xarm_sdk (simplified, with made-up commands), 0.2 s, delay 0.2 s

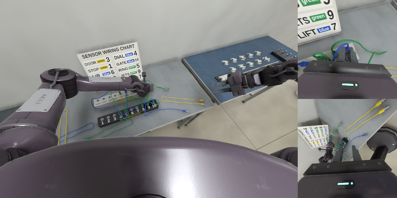R 447 -367 250, 22 65 -73, -54 -54 -64, 28. L 593 17 93, 71 -6 -70, -8 -100 0, 12. Base. Head 0 60. Camera 122 -3 706, 49 0 -87, 0 -100 0
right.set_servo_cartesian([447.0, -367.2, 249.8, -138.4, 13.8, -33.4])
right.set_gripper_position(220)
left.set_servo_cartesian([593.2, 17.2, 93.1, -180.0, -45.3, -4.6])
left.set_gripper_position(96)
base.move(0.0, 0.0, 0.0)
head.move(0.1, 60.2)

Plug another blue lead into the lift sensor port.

right.set_servo_cartesian([447.0, -367.3, 249.7, -138.5, 13.8, -33.4])
left.set_servo_cartesian([591.5, 17.1, 92.3, -179.9, -44.7, -4.7])
left.set_gripper_position(220)
base.move(0.1, 0.0, 0.0)
head.move(0.0, 60.2)
